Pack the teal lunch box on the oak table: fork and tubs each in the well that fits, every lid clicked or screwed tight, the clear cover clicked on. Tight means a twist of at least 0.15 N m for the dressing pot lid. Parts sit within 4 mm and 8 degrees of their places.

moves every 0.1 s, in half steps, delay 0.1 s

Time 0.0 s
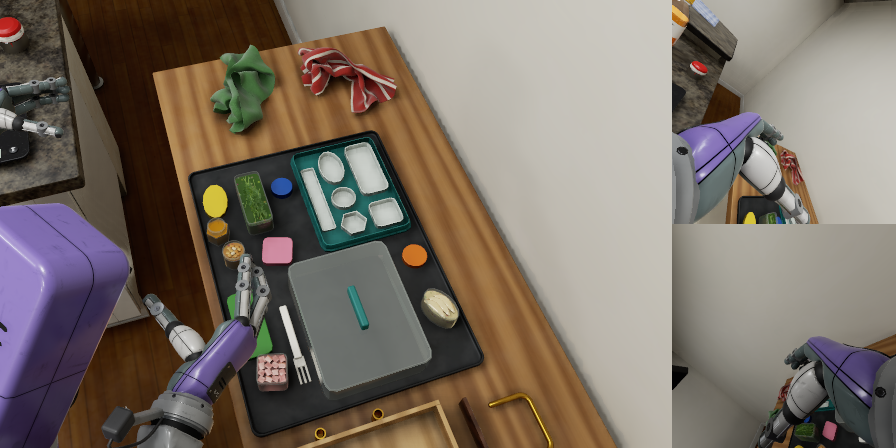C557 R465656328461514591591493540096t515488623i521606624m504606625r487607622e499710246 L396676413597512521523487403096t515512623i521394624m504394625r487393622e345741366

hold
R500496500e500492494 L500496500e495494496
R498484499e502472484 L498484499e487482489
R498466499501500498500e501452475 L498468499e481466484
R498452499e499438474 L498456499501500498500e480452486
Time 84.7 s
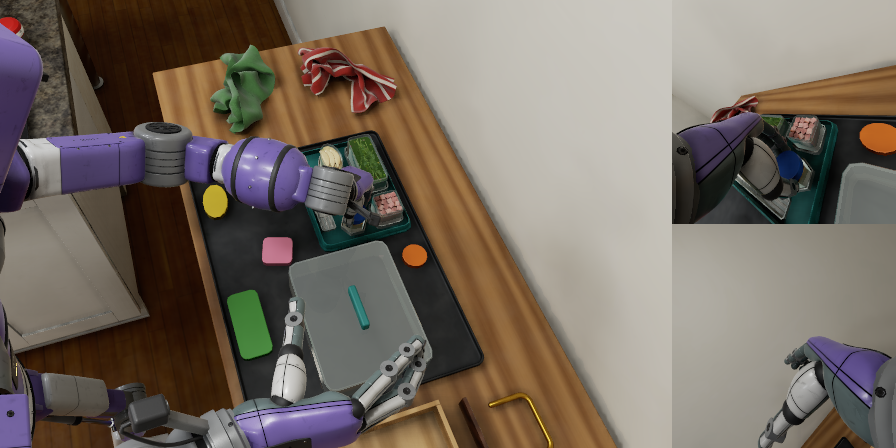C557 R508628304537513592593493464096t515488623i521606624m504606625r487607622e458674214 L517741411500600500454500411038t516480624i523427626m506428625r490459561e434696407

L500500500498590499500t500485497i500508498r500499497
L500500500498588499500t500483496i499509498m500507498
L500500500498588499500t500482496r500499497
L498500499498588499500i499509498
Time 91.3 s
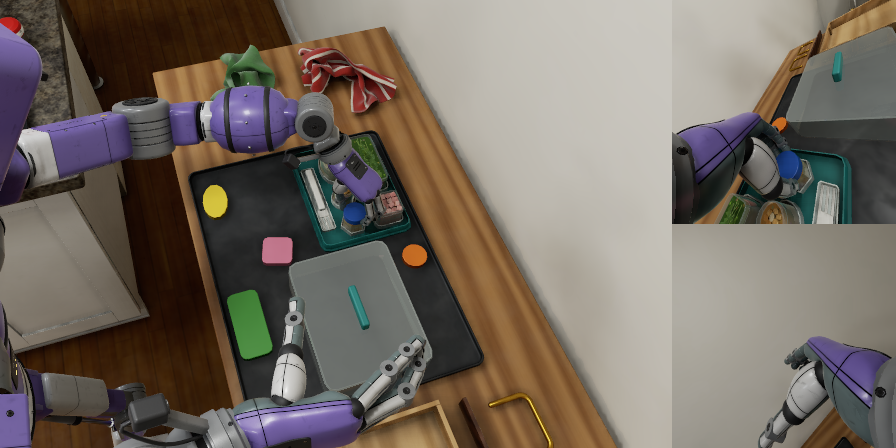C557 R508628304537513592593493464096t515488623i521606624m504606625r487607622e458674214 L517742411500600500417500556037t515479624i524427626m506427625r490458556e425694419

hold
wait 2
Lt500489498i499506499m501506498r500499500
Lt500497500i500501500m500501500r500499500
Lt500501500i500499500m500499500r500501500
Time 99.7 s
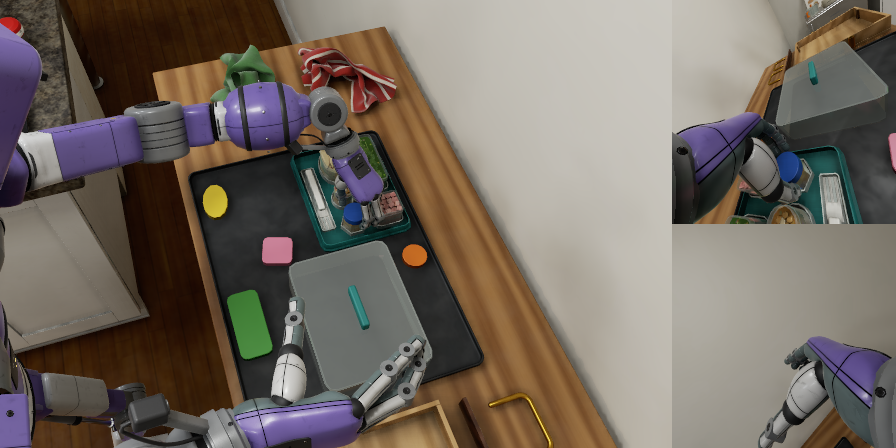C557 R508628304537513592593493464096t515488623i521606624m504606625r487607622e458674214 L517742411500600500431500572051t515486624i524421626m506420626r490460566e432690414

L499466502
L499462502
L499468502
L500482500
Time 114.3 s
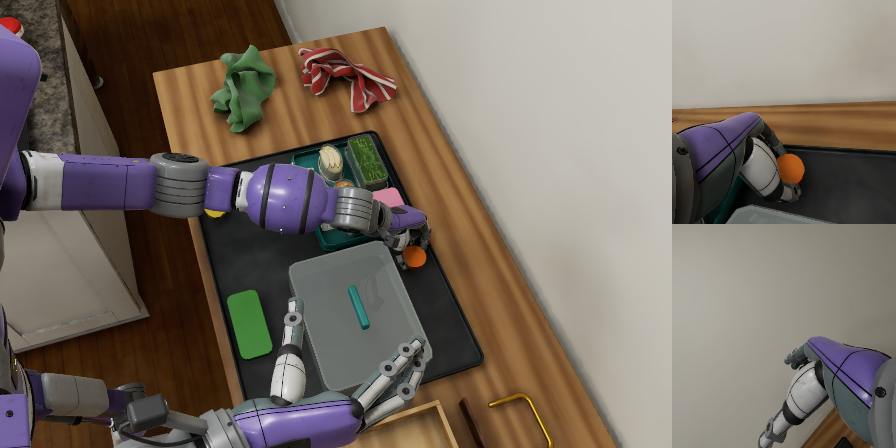C557 R508627304537513592593493464096t515488623i521606624m504606625r487607622e458674214 L547752394527593474431500427029t516486624i516428625m506456572r490460564e442697392

Lm500500497
Li501516496m500500497r500500497
Lt500481497m500500497r500500497
L500492500
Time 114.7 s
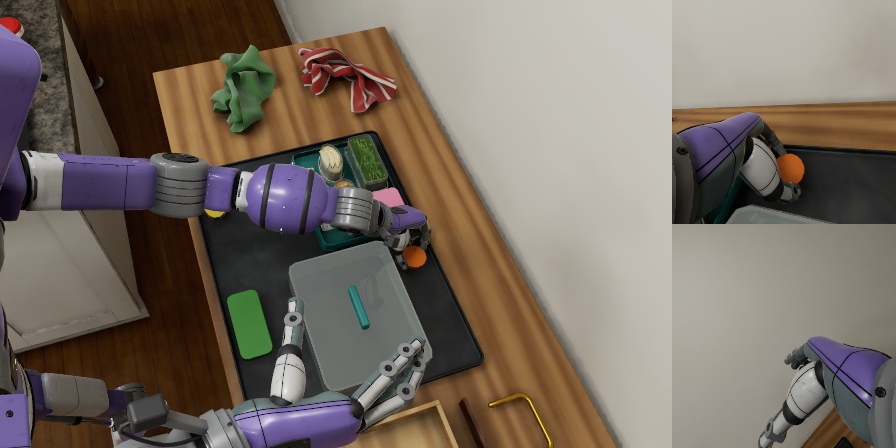C557 R508627304537513592593493464096t515488623i521606624m504606625r487607622e458674214 L547752394527593474431500427029t516486624i515428625m506456568r490459560e442697392

L500470500m500500497r500499497
L495442507e491488535
L479426520500502500500t501481497m500500497
L460432536m500499498r500499499
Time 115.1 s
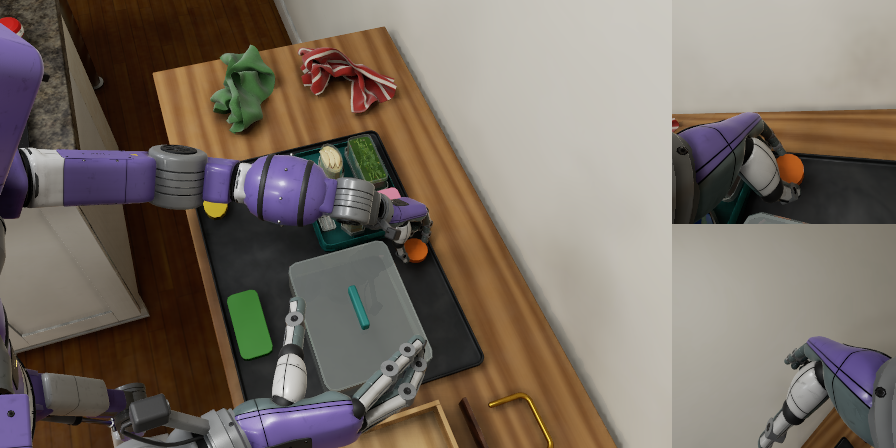C557 R508627304537513592593493464096t515488623i521606624m504606625r487607622e458674214 L545742395527593475431501427028t515486624i515428625m506456565r490459557e440695399

L445446553498504499500
L434464564
L430474569499506502500
L425484570499506502500e427498570
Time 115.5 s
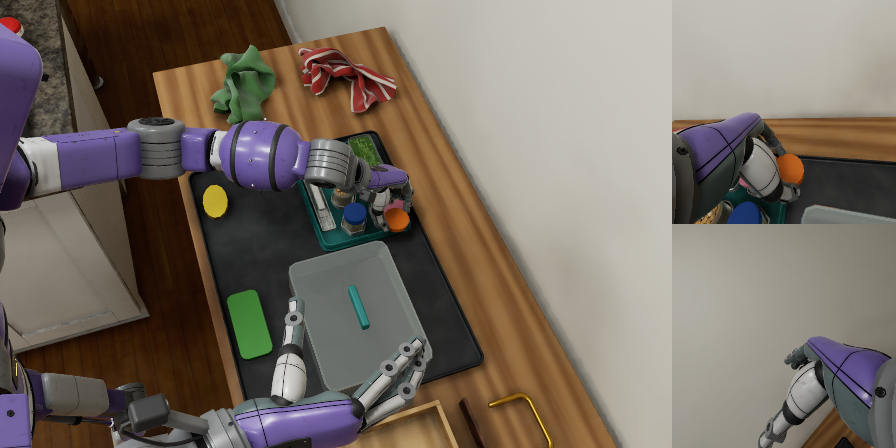C557 R508627304537513592593493464096t515488623i521606624m504606625r487607622e458674214 L533733407527593474429501429029t515485624i515428625m506455563r490458556e428697414

L425490571498506499500e422494566
L428502568498506499500e424496558
L431512567
L445522553499504502500
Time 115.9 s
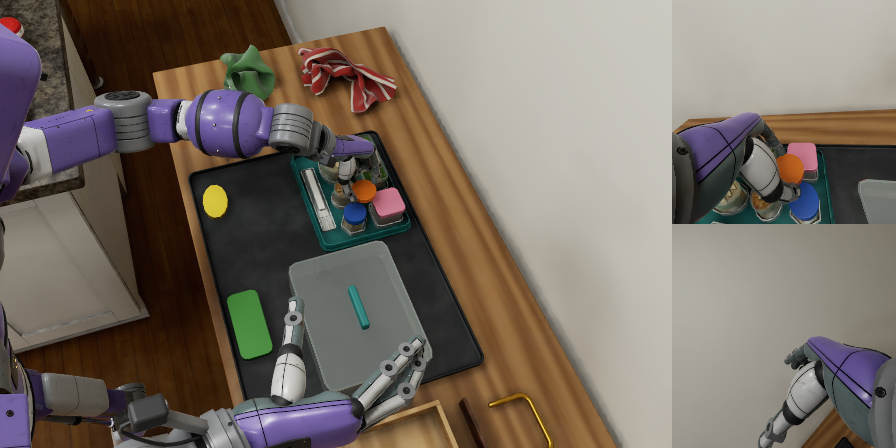C557 R508628304537513592593493464096t515488623i521606624m504606625r487607622e457674214 L520732420527592473427501432029t515485624i515428625m506455563r490458556e415696424

L462526537
L480526518
L493516508
hold
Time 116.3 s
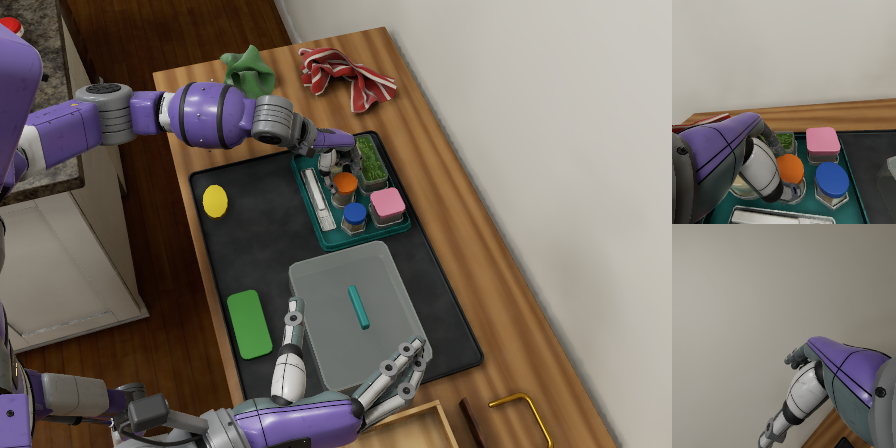C557 R508627304537513592593493464096t515488623i521606624m504606625r487607622e458674214 L513737427526593472426500433029t515485624i515428625m506455563r490458556e406697429

hold
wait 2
L498502499t501477496i503520495r500499500
L498506499t502468492i504528491
L498512499t502467491i504530490
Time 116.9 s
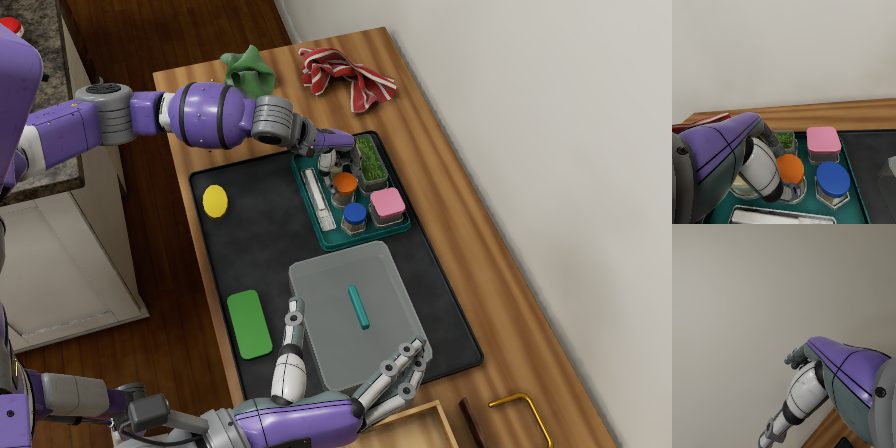C557 R508627304537513592593493464096t515488623i521606624m504606625r487607622e458674214 L512737427526593472426500433029t515485624i515428625m506455563r490457556e406697429

L500516500t503466491i505531490
L500514500
L500512500t502470493i505528491m500500499
L500512500t501480496i501521494m500499499r500500499
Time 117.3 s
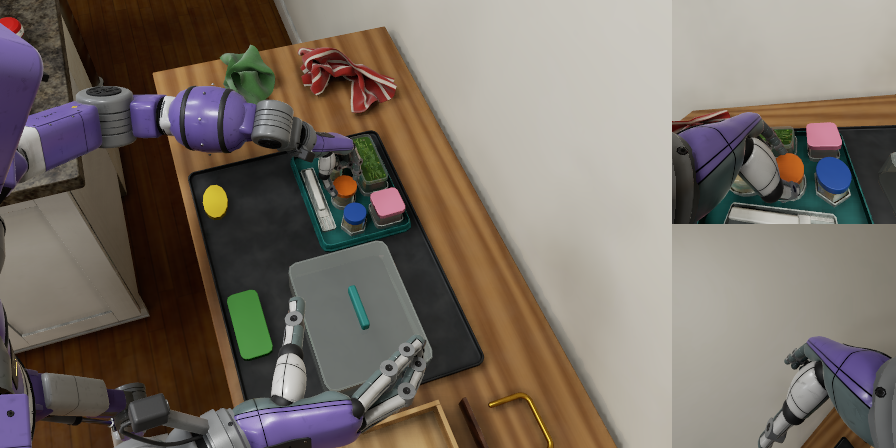C557 R508628304537513592593493464096t515488623i521606624m504606625r487607622e458674214 L512740427526593472426500433028t515484624i518427626m506455563r490457556e406698428

L500516500t501485498i499516497
L499520502t502485498
L499524502500500500500t502481497i501518496
Lt502477496i503521495
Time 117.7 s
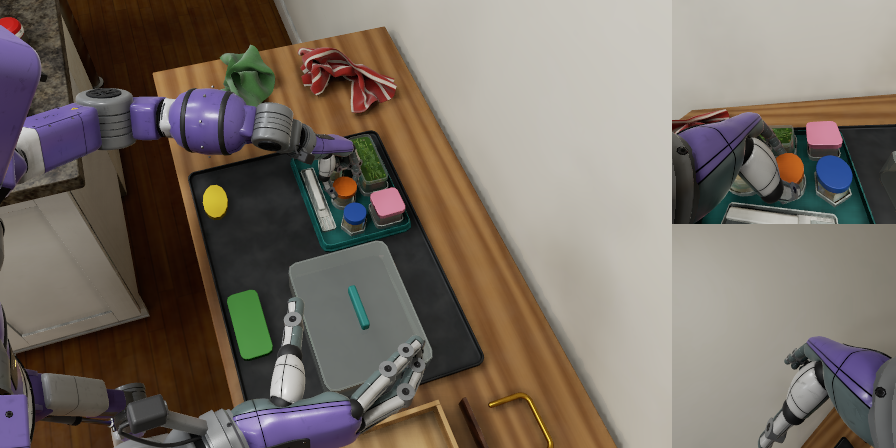C557 R508627304537513592593493464096t515488623i521606624m504606625r487607622e458674214 L513742427526592472426501433029t516485624i515428625m506454562r490457555e406698428

L498514499t500481497i502517496
L497502497t500494499i501506499
L493492495t499501500i499499500
L495492496t499502500i500499500
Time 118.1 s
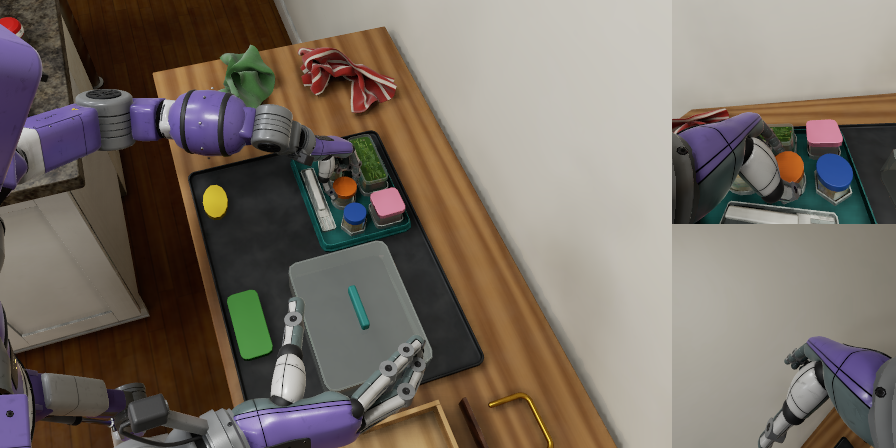C557 R508628304537513592593493464096t515488623i521606624m504606625r487607622e458675214 L512742427526592472426501433030t517485624i515427625m506454562r490457555e406699428

Lt499503500i500498500
Lt500503500i500498500
Lt500504500i500494500m500501502r500501502
Lt499501500m500502506r500501505
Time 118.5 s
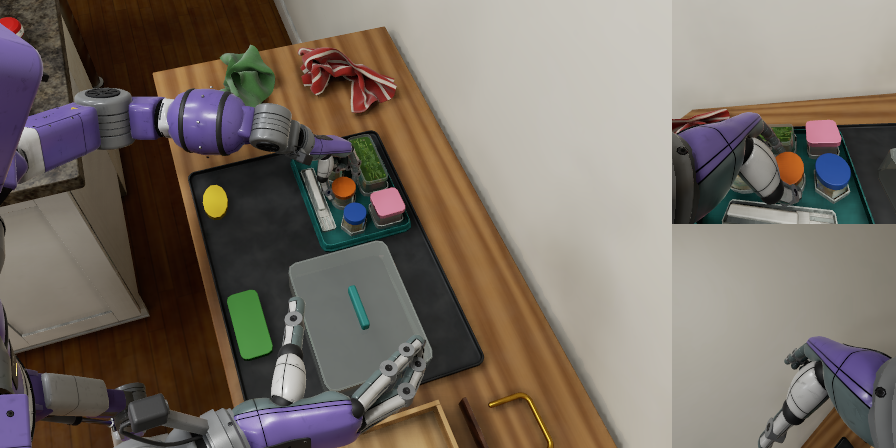C557 R508627304537513592593493464096t515488623i521606624m504606625r487607622e458674214 L512741426526592472426501433035t516489624i515424626m506454562r490457555e405699428

Lt499498500m500502507r500501506
Lm500501507r500501505
Lm500500506r500501505
Lr500501504
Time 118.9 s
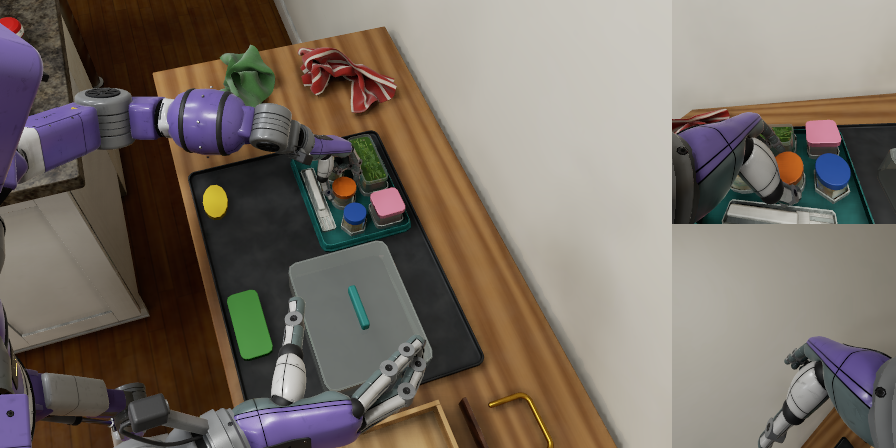C557 R508627304537513592593493464096t515488623i521606624m504606625r487607622e458674214 L512741426526592472426501433035t515488624i515419626m506457571r490459562e405699428

Lt500499500m500500503r500501503
Lr500501502
hold
L500496500
L500480500
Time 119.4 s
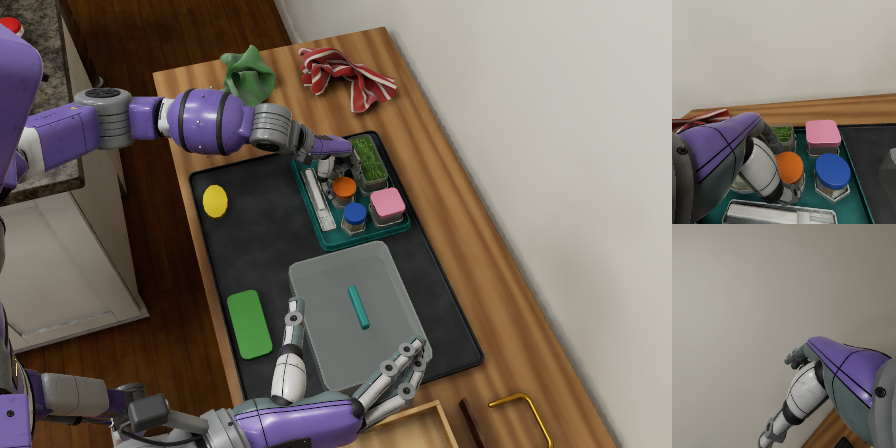C557 R508628304537513592593493464096t515488623i521606624m504606625r487607622e458674214 L512741426526592472426501433034t515487624i515419626m506457574r490460566e405699428

L500466500
L500472500
hold
hold
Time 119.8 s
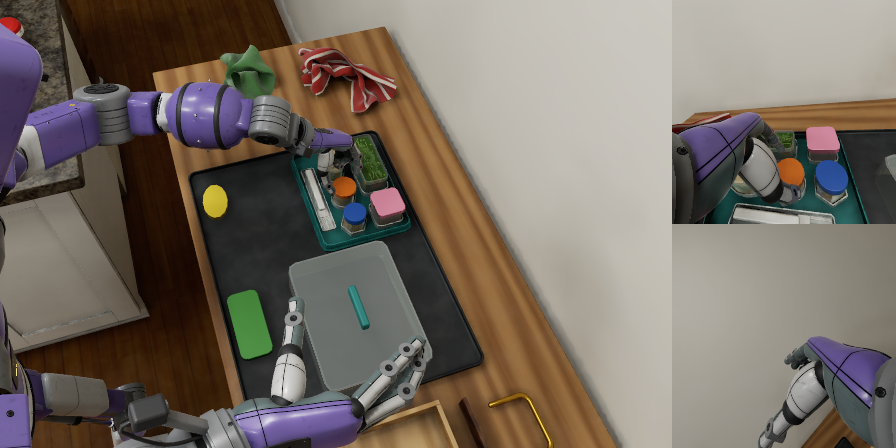C557 R508627304537513592593493464096t515488623i521606624m504606625r487607622e458674214 L512736426526592472426501433034t515487624i515419626m506457574r490460566e405697429

Lt500497500i500503500
Lt500492500i500508500
Lt500488500i500512500
Lt500489500i500513500
Lt500490500i501511500
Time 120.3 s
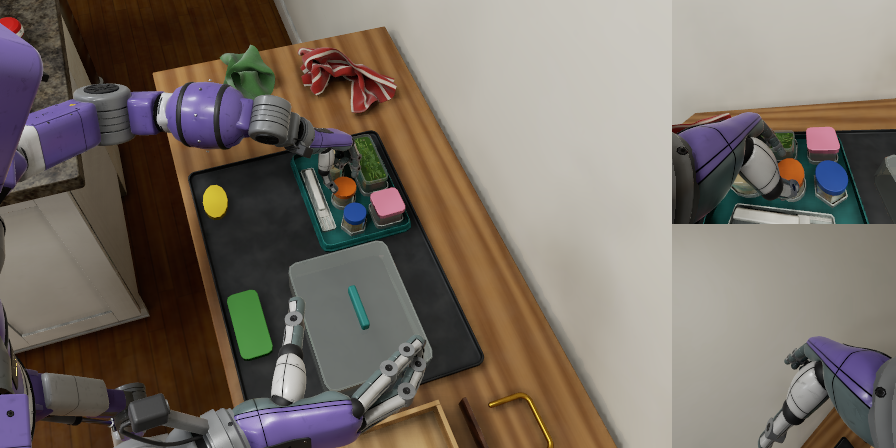C557 R508628304537513592593493464096t515488623i521606624m504606625r487607622e458674214 L512736426526592472426501433018t515477624i515430626m506457574r490460566e405697429

Lt500492500i500506500
Lt500497500i500504500
Lt500501500
L500502500t500497499i501506498m500500499r500500499
L500508500t500498500i500501500m500499500r500499500
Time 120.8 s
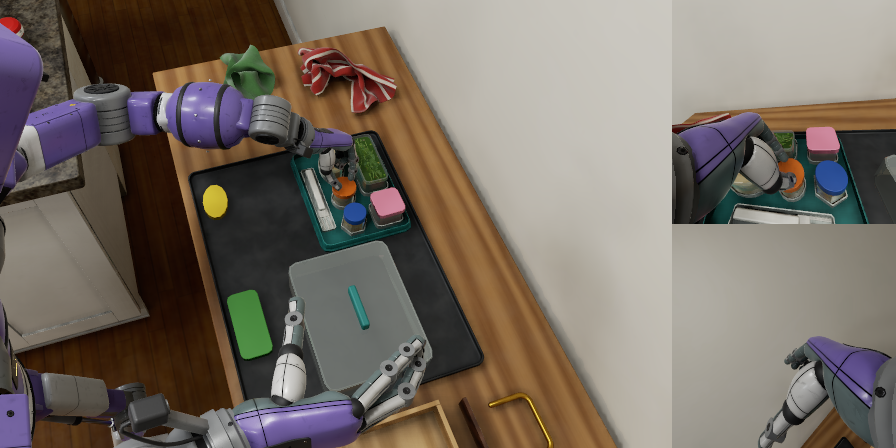C557 R508628304537513592593493464096t515488623i521606624m504606625r487607622e458674214 L512736426526592472426501433009t515471624i515437626m506457574r490460566e405697429

L499514502i500499500
L499518502m500500501r500500501
L499520502
L498528499
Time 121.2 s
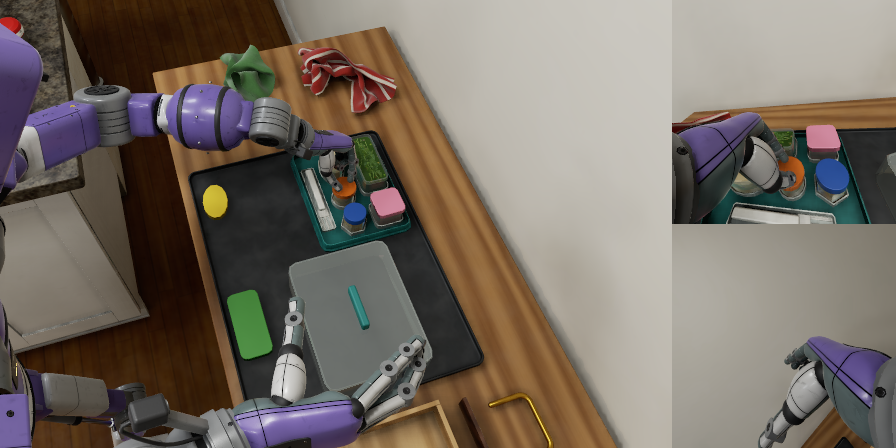C557 R508627304537513592593493464096t515488623i521606624m504606625r487607622e458674214 L512738426526592472426501433007t516469624i516438625m506456574r490459566e405698429

L498532499
L498532499
L498530499t498500500
L498516499i499499500
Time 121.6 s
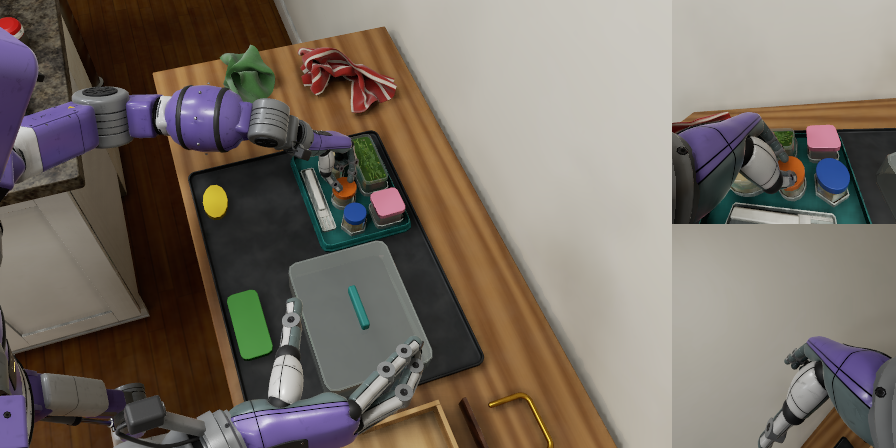C557 R508627303537513592593493464096t515488623i521606624m504606625r487607622e458674214 L512738427527592472426502433007t517469624i516438625m506456575r490460566e405698428

L500500500t497500500
L500490500e502488505
L500482500t497500500
L500482500
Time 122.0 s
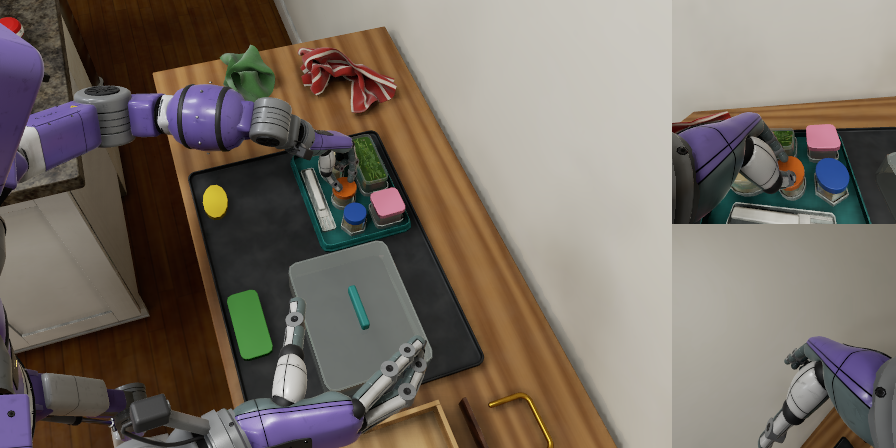C557 R509628304537513592593493464096t515488623i521606624m504606625r487607622e458675214 L512738426526592472426500433007t515469624i515437625m506456575r490460566e405697429

Lt501500500
L500498500
hold
L496500500500502500500t501504500i500497500
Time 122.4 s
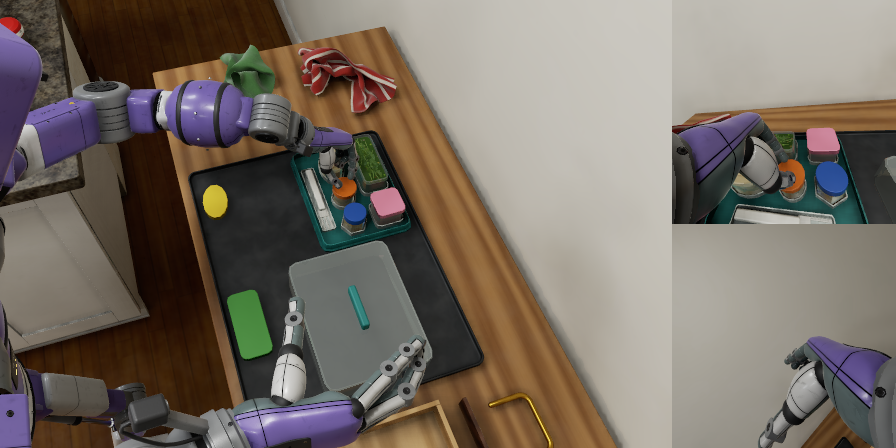C557 R508627304537513592593493464096t515488623i521606624m504606625r487607622e458674214 L512736426526592472426501433007t515469624i515437625m506456575r490460566e405696429

L475498499498506499500t500509500i500491500
L447496499496512499500t500514500i500486500
L419498498494518498500t500517500i500483500
L402502498494524498500t500514500i500487500
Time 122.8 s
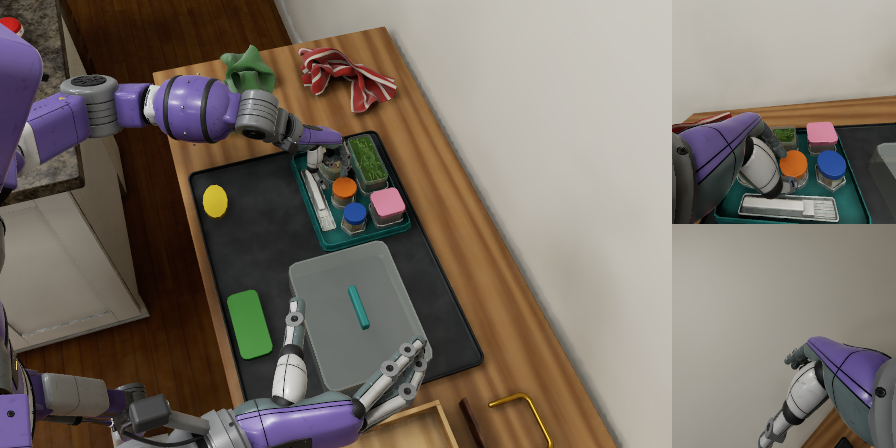C557 R508628304537513592593493464096t515488623i521606624m504606625r487607622e458674214 L505735426525592469422500437023t515479624i515427625m506456575r490460566e400695432

L392506496493526497500i500492500
L394508495493526497500
L394512497493526497500
L394514497491526496500
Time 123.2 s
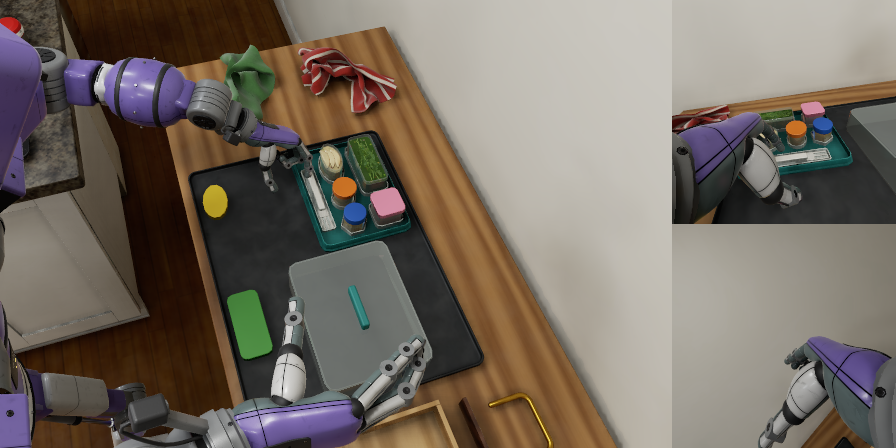C557 R508627304537513592593493464096t515488623i521606624m504606625r487607622e457674214 L480737425520590461411500454039t515491624i515416625m506456575r490460566e374684440

L394518495490528498500
L394520495492526499500
L406522498493522497500
L417524498494520498500
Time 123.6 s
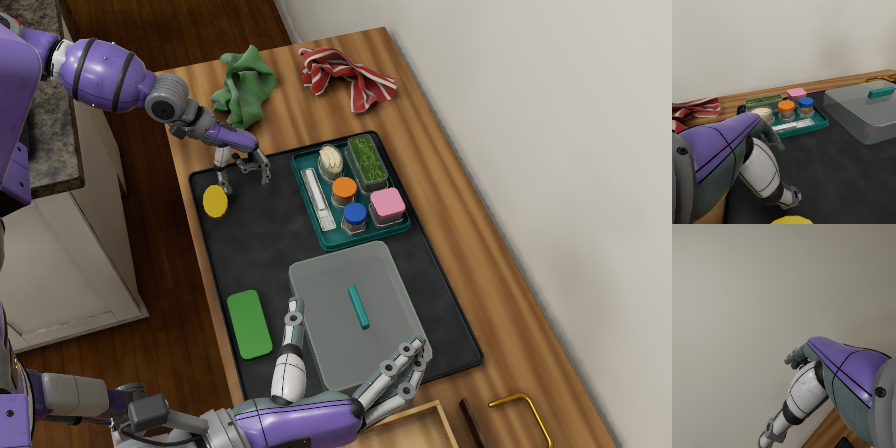C557 R508627304537513592593493464096t515488623i521606624m504606625r487607622e457674214 L461740424515587454405499469039t515491624i515416625m506456575r490460566e363672441

L432528499494518498500
L444534500496514499500
L465532501496508499500
L480520501
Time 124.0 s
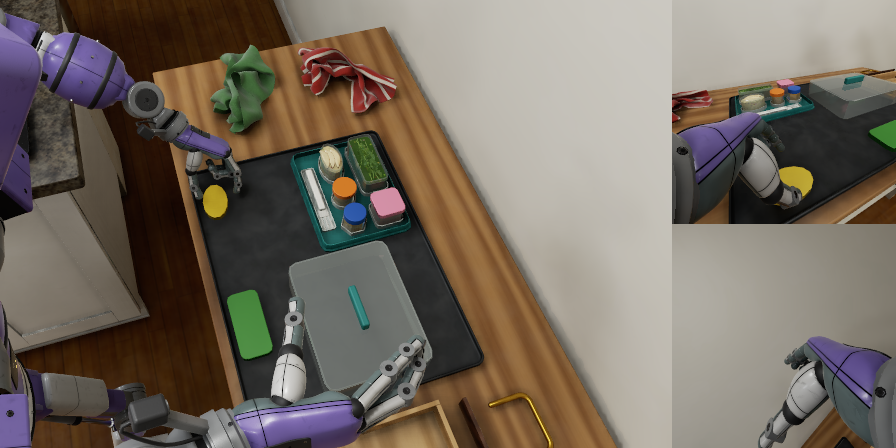C557 R508628304537513592593493464096t515488623i521606624m504606625r487607622e458674214 L447746423511586450402500479039t515491624i515416625m506456575r490460566e358663441

L494506500500502500500
hold
hold
hold
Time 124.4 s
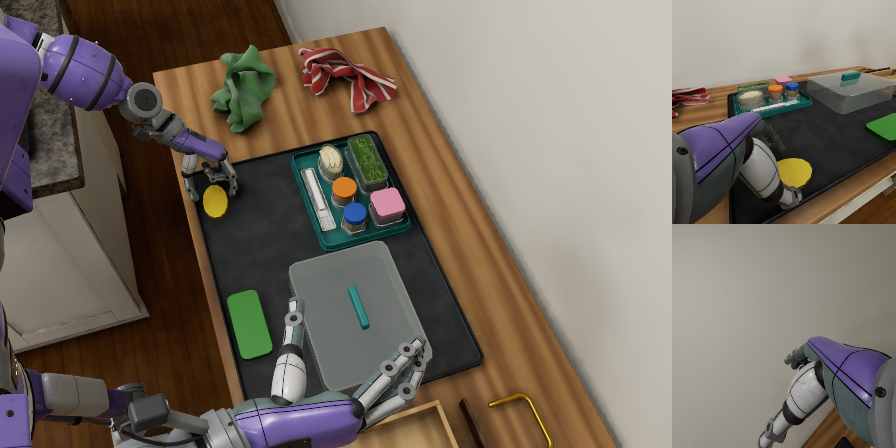C557 R508627304537513592593493464096t515488623i521606624m504606625r487607622e458674214 L446747423510586449402500481039t515491624i515416625m506456575r490460566e358663441

L503508499
L503516499499500502500
L501518498
L501514498
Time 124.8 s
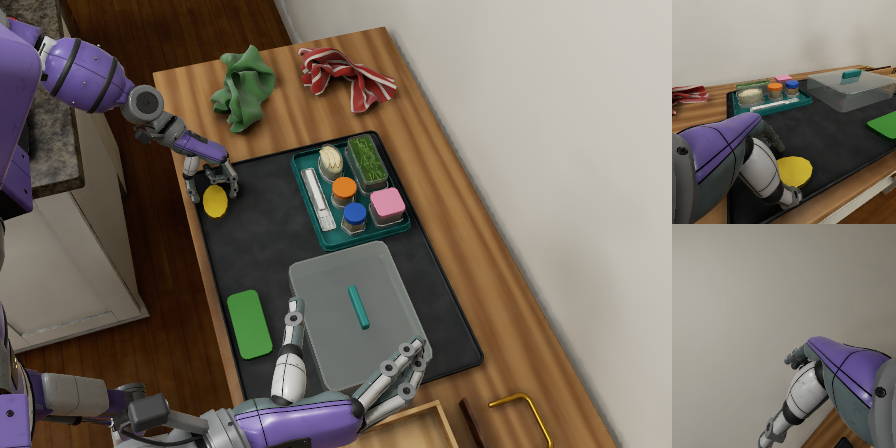C557 R508628304537513592593493464096t515488623i521606624m504606625r487607622e458674214 L446750423510585449402500481039t515491624i515416625m506456575r490460566e359665441

L504510501
L506508502
L508512501
L507516498t498497500
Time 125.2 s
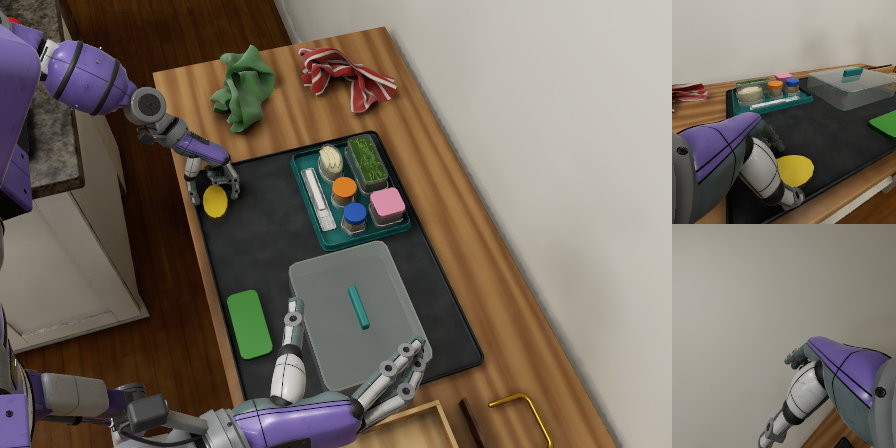C557 R508627304537513592593493464096t515488623i521606624m504606625r487607622e458674214 L447751424509585449402499481043t518494624i515416625m506456575r490460566e359667441

L505516498t497494500i500503500
Li500505500
Li500505500
Li500505500
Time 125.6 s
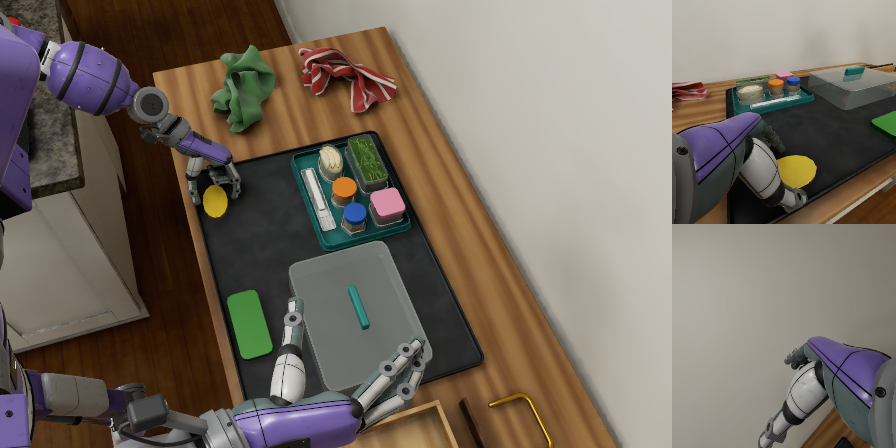C557 R508628304537513592593493464096t515488623i521606624m504606625r487607622e458674214 L447751424508585449402498481042t520495624i515420625m506456575r490460566e359668441

Li500505500
Li500505500
Lt495497501i500505500
Li499505500
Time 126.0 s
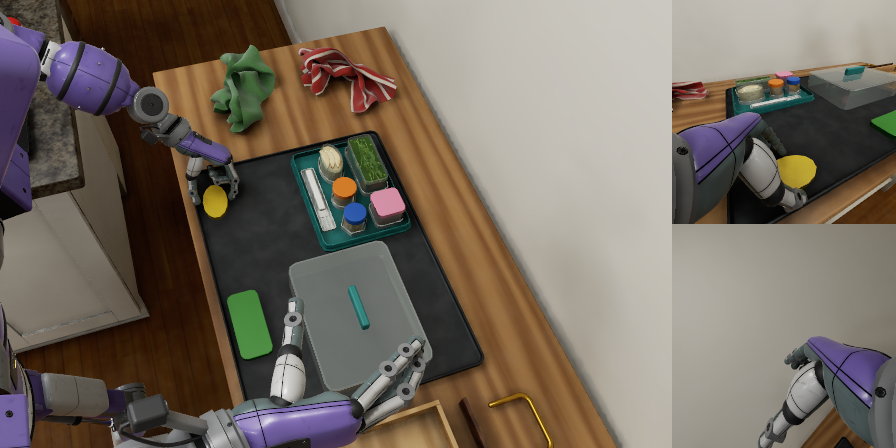C557 R508628304537513592593493464096t515488623i521606624m504606625r487607622e458674214 L447751424508585449402498481039t520495624i515426625m506457574r490460566e359668441

Li499505500
Lt495498500i500505500
Lt495499500i500505500
Li500505500
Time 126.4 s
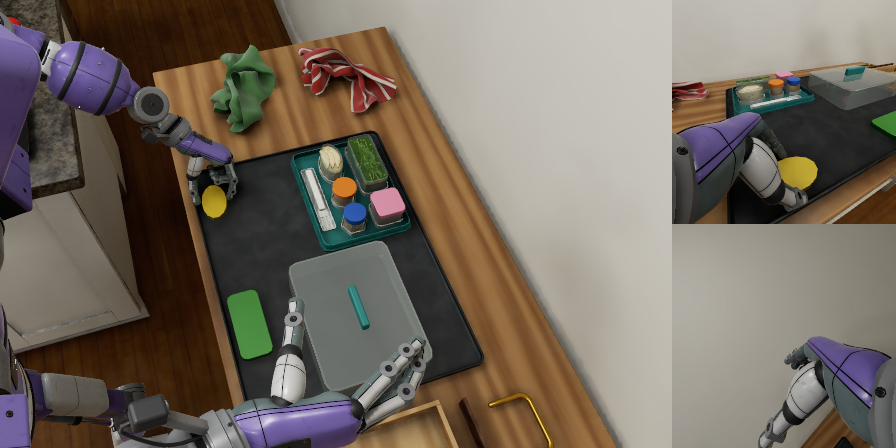C557 R508628304537513592593493464096t515488623i521606624m504606625r487607622e458674214 L448751424508585449402498481037t520496624i515431625m506457574r490460566e359668441

Li500505500
Li501506500
Li501506500
Li501506500
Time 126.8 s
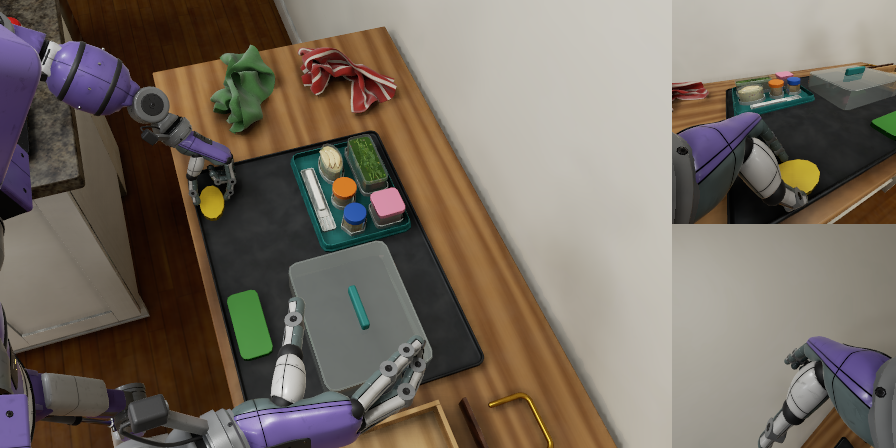C557 R508628304537513592593493464096t515488623i521606624m504606625r487607622e458674214 L448751424508585449402498481034t520496624i516438626m506457574r490460566e359668441

Lt495495500i500503499
Lt496489500i501507497m500500498r500500498
Lm500500497r500500497
Lt496488500i501507498
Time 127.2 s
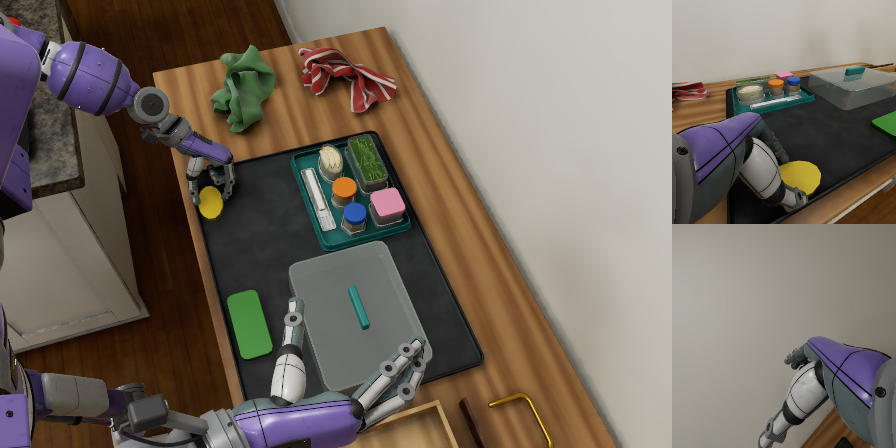C557 R508627304537513592593493464096t515488623i521606624m504606625r487607622e458674214 L448751424508585449402498481032t520496624i516441625m506456574r490460565e359668441

Lm500500497r500500497
Lm500500497r500499498
hold
Lt495489500
Lt495491500i499495501m500500501
Lt495494500i499482502m500500502r500501503
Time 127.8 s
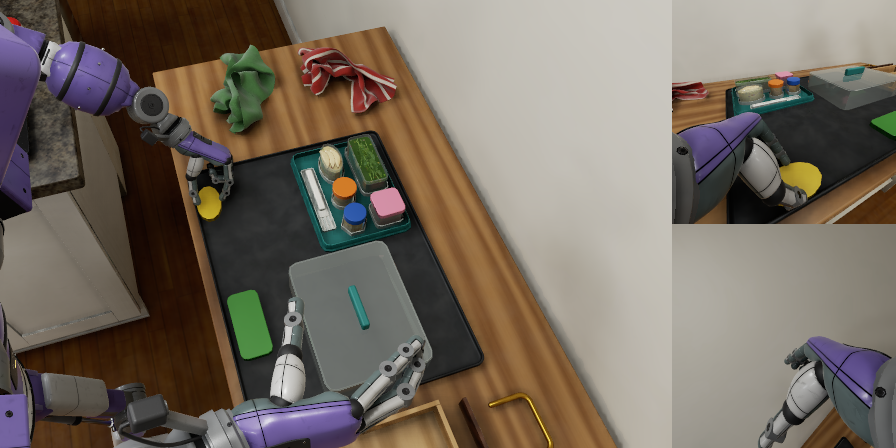C557 R508627304537513592593493464096t515488623i521606624m504606625r487607622e458674214 L447751424508585449402498481029t520494624i516444624m507456569r490459562e359668441

Lt495496500i499474501m500501504r500501504
Li499477500
Lt493496500m500500502
Lt493494500i500495500m500499502
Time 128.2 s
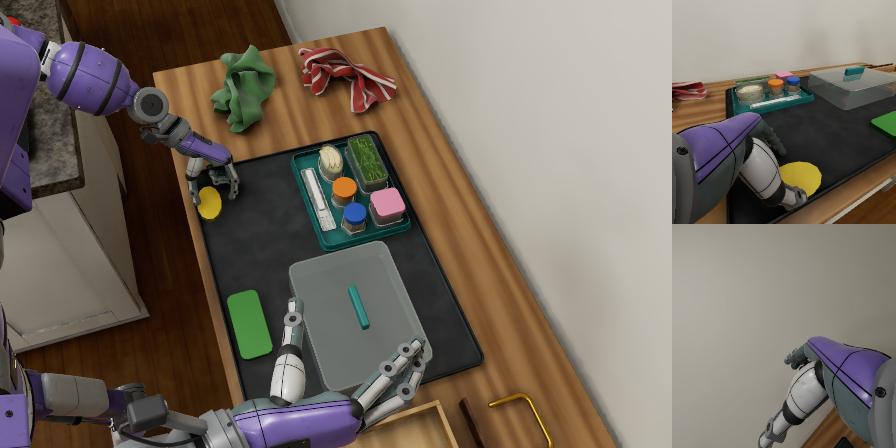C557 R508627304537513592593493464096t515488623i521606624m504606625r487607622e458674214 L447751424508585449402498481040t520494624i515421625m507457573r490460565e359668441

Lt491494500
L500510494t490493500
L497500492t490492501
L490490492501496496500t491492501
